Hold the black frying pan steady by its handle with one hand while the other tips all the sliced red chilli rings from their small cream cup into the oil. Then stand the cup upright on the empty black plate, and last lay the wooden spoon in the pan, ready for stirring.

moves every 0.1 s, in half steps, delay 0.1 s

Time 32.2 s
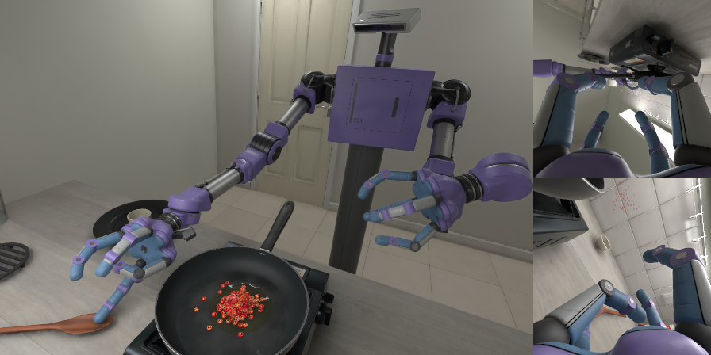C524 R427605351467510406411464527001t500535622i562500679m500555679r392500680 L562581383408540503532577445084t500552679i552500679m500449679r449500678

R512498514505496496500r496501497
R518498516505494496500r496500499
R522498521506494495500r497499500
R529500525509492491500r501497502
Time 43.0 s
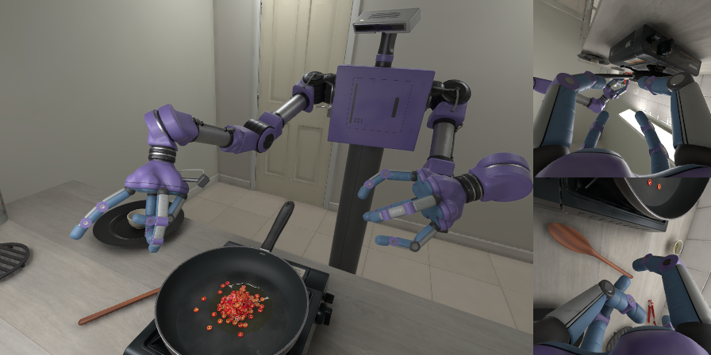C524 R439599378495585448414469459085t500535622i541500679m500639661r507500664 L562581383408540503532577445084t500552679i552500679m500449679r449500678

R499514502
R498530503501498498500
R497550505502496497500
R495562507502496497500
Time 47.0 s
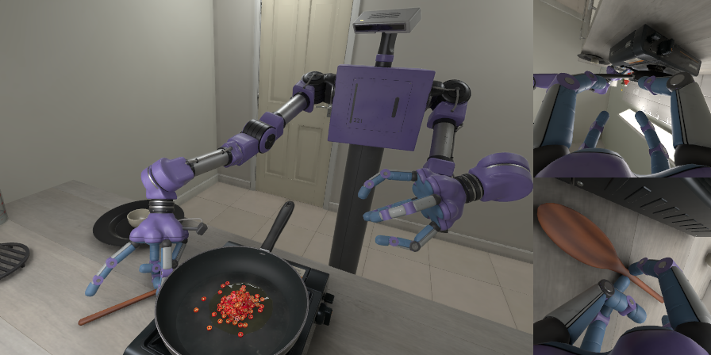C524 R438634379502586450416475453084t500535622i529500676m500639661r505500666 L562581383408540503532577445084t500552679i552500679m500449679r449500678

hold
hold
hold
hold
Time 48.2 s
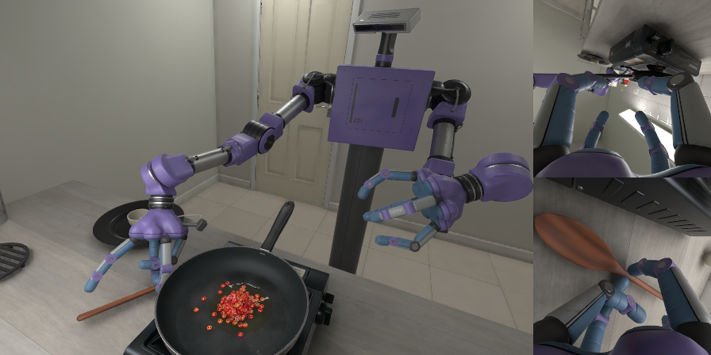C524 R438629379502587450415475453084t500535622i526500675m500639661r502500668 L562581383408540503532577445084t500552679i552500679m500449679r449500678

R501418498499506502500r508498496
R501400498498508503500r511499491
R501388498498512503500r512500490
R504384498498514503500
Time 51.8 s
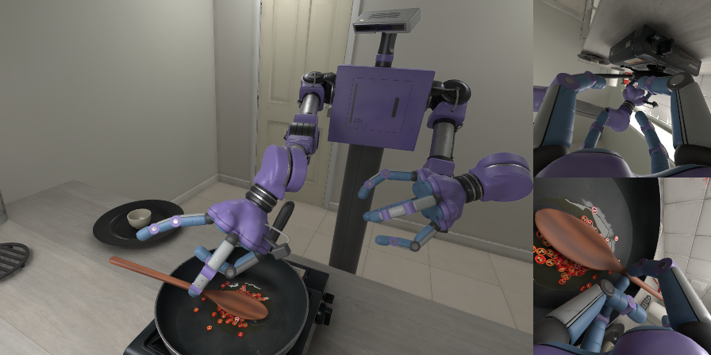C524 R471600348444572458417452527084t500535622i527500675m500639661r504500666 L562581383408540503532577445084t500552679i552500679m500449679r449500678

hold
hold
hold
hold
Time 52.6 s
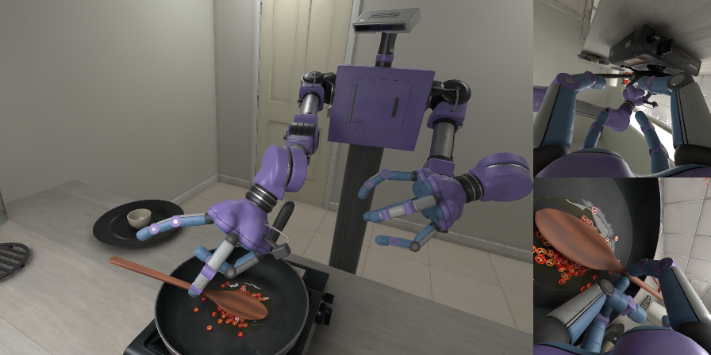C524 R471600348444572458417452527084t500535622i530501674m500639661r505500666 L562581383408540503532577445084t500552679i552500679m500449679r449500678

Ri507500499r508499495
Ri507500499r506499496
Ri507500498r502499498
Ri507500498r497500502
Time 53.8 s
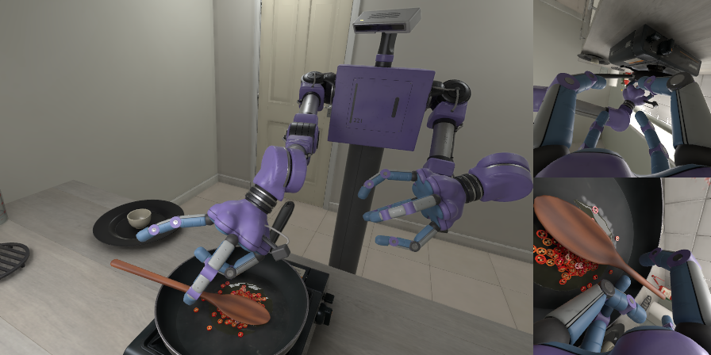C524 R471600348445572459417452527084t500535622i555500678m500639661r507500664 L562581383408540503532577445084t500552679i552500679m500449679r449500678

hold
R500488507
R500472514
R496448519
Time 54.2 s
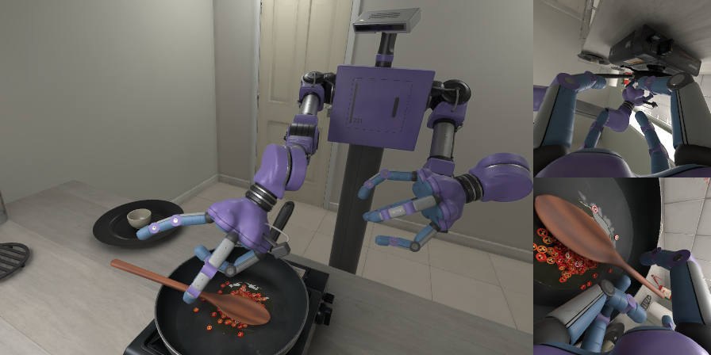C524 R471598350445572458417452527085t500535622i555500679m500639661r507500664 L562581383408540503532577445084t500552679i552500679m500449679r449500678

R489428522500498500500
R469422537500490500500
R446432555500480500500
R428446567500474500500
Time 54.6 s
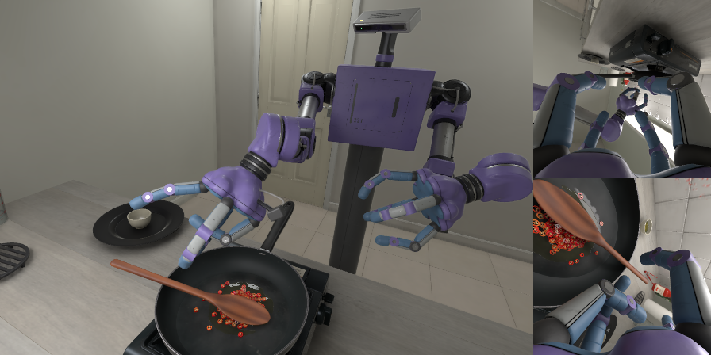C524 R465583357448572454415452521084t500535622i555500679m500639661r507500664 L562581383408540503532577445084t500552679i552500679m500449679r449500678

R421450569500472500500
R420456571503472500500
R419460572501472498500
R423466570501472498500
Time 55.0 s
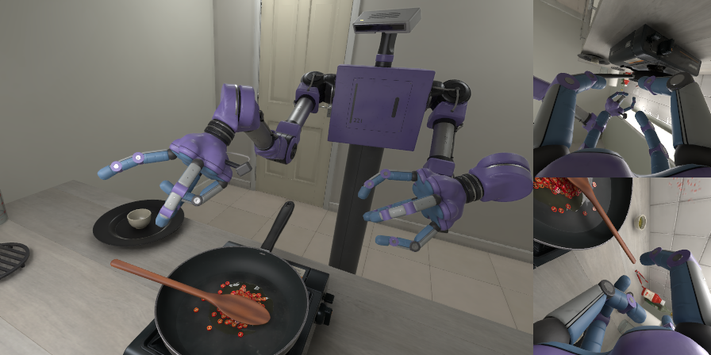C524 R449573371458572445413451504085t500535622i555500679m500639661r507500664 L562581383408540503532577445084t500552679i552500679m500449679r449500678

R430470563500474500500
R445478549500480500500
R461484534501488498500
R478492517501494498500
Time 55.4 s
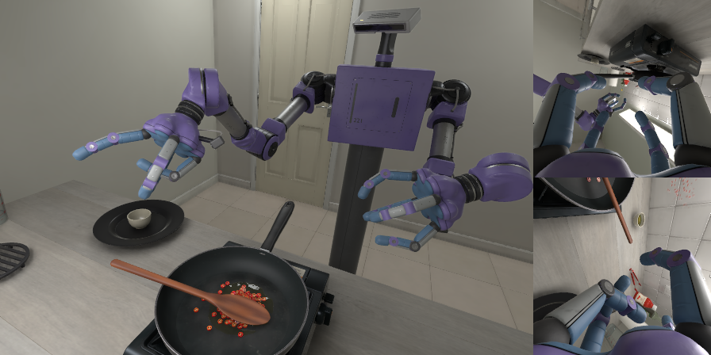C524 R437568382466572439413451490085t500535622i555500679m500639661r507500664 L562581383408540503532577445084t500552679i552500679m500449679r449500678

R491496506
hold
R500500500500500500500
hold
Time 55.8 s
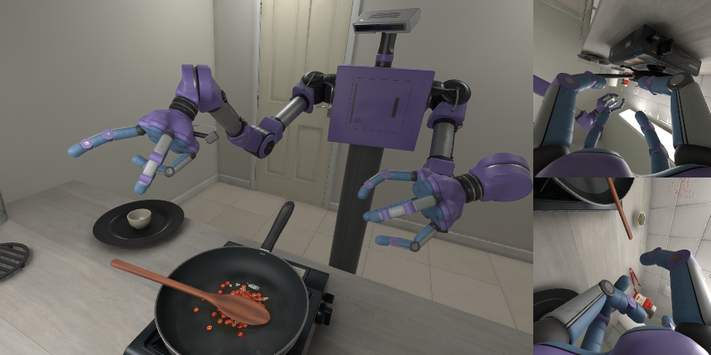C524 R437568382467572439413452490084t500535622i555500679m500639661r507500664 L562581383408540503532577445084t500552679i552500679m500449679r449500678

hold
R500500500
hold
hold
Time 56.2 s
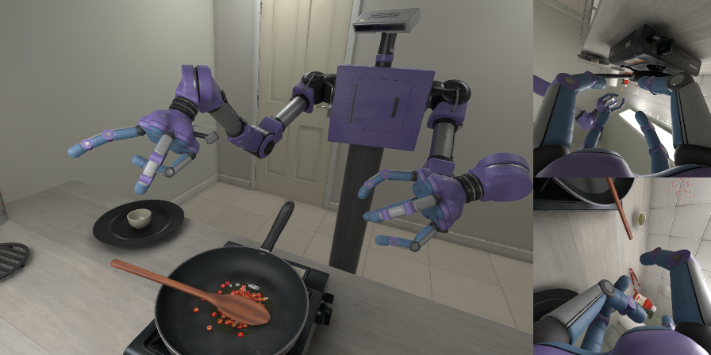C524 R437568382467572439413452490085t500535622i555500679m500639661r507500664 L562581383408540503532577445084t500552679i552500679m500449679r449500678

hold
hold
hold
hold
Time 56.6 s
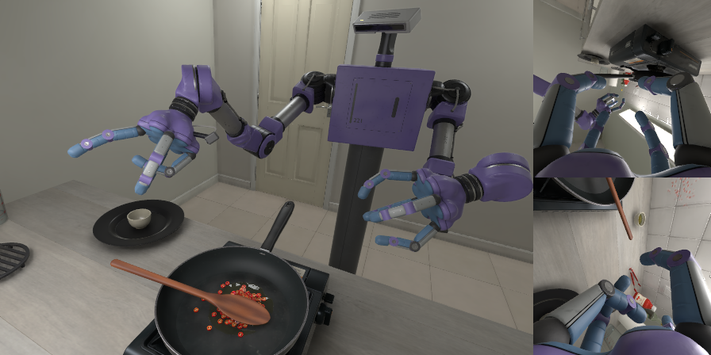C524 R437568382467572439413452490084t500535622i555500679m500639661r507500664 L562581383408540503532577445084t500552679i552500679m500449679r449500678

hold
hold
hold
hold
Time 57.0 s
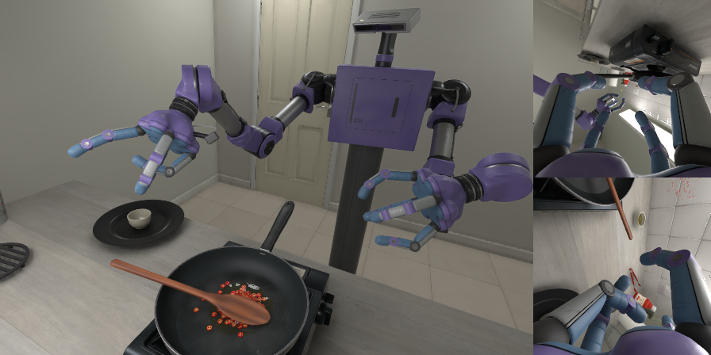C524 R437568382467572439413452490085t500535622i555500679m500639661r507500664 L562581383408540503532577445084t500552679i552500679m500449679r449500678

hold
hold
hold
hold
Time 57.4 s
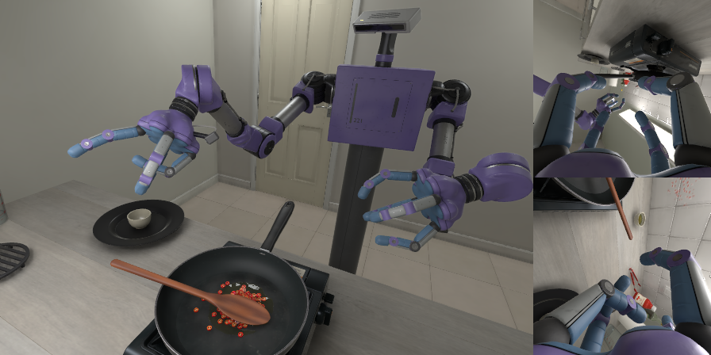C524 R437568382467572439413452490084t500535622i555500679m500639661r507500664 L562581383408540503532577445084t500552679i552500679m500449679r449500678

done
